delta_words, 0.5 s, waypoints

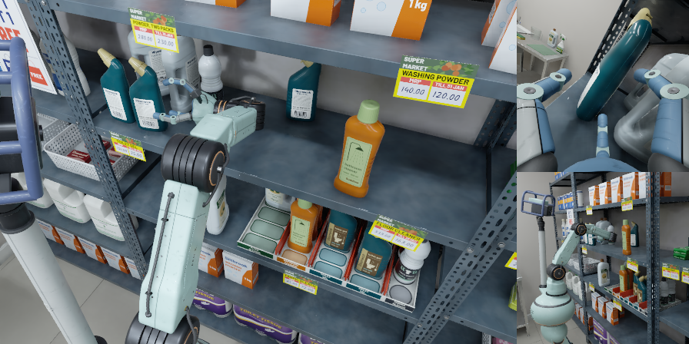R -263 593 906, -97 0 22, 22 0 97, 100, tips 0 -59 147, 50 29 147, -50 29 147. Base. Camera 1071, 0 69 72, 100 0 0

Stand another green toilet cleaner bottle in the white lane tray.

R left 45 away 29 tipaway 0 open 1t500500500i500500500m500500500 B500500500
